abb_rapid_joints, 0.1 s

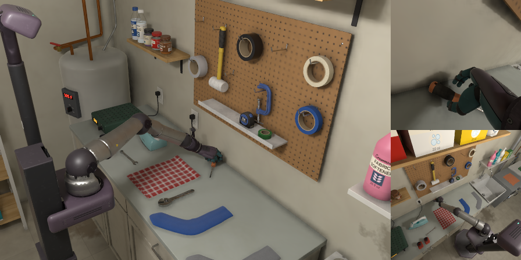R joints -24 88 -16 40 -58 29 126, 827 155 40, 40 11 -91, 68 -71 21, 45, tips 15 17 124, 24 77 125, 6 77 125, -10 40 66, -22 39 59. Torso joints 863. Camera -234 -1140 1183, 51 70 -50, 82 -58 2
MoveAbsJ [-24.0,88.3,-15.7,39.6,-57.9,29.0,126.4], vmax, fine, tool0;
g_MoveTo 45.1;
Set_thumb [14.9,17.2,124.4];
Set_index [23.7,77.1,125.4];
Set_middle [6.2,77.4,125.3];
Set_ring [-10.4,40.3,65.6];
Set_little [-21.6,39.0,59.1];
Set_torso [863.2];

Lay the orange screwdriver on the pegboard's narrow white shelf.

MoveAbsJ [-22.4,93.9,-13.9,31.2,-56.5,30.9,123.4], vmax, fine, tool0;
g_MoveTo 46.8;
Set_thumb [15.0,16.2,124.5];
Set_index [23.8,77.2,125.4];
Set_middle [6.2,77.4,125.4];
Set_ring [-10.6,40.4,65.8];
Set_little [-20.6,39.0,60.1];
